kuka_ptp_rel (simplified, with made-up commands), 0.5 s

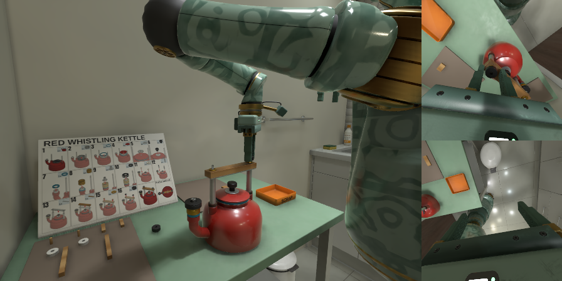R joints 163 51 -138 111 -87 108 -172, 381 -297 410, 3 0 -100, -1 -100 -1, 110. L joints 117 44 -111 127 -108 92 -95, 363 172 223, 0 1 -100, -56 83 1, 33. Torso joints 391. Base. Camera -42 570 345, 83 -54 -13, -54 -84 0

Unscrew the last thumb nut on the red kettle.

R: PTP_REL {A1 -0.02, A2 -0.05, A3 0.03, A4 -0.02, A5 0.02, A6 0.00, A7 0.02}
L: PTP_REL {A1 2.26, A2 -0.55, A3 -2.62, A4 -0.19, A5 2.13, A6 -2.33, A7 -42.05}
L: GRIP(24.1)
